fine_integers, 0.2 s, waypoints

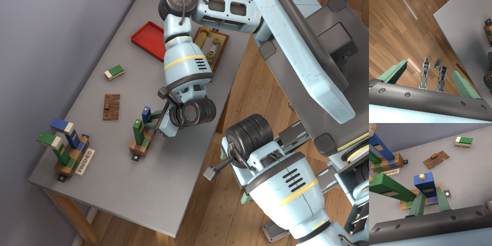R 533 -184 67, 55 -47 -69, -65 -76 0, 28. L 413 128 238, 0 0 -100, 0 -100 0, 110. Base. Camera 670 418 1127, -19 -46 -87, -94 35 2
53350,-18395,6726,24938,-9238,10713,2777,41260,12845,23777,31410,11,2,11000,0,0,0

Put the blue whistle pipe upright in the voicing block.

53398,-18490,6628,24938,-9237,10694,4177,41286,12825,23770,31412,13,-3,11000,-6,8,1
